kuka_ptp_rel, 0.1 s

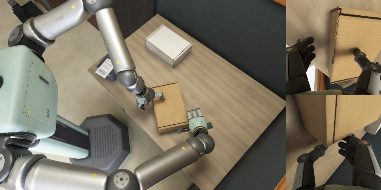R joints 88 22 -121 52 -21 42 50, 730 -76 59, 13 67 -73, -17 74 65, 24, tips 0 -22 145, 23 21 147, 0 20 147, -23 20 147. L joints 112 7 -126 104 -55 0 7, 529 30 83, 23 2 -97, 97 5 24, 96, tips 0 60 144, 23 -54 147, 0 -54 147, -23 -55 147. Torso joints 735. Base. Camera 534 -319 967, -5 41 -91, 99 -13 -11

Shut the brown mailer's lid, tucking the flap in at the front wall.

L: PTP_REL {A1 -0.13, A2 0.01, A3 -0.09, A4 -0.09, A5 0.07, A6 -0.10, A7 -0.09}
L: GRIP(102.9)
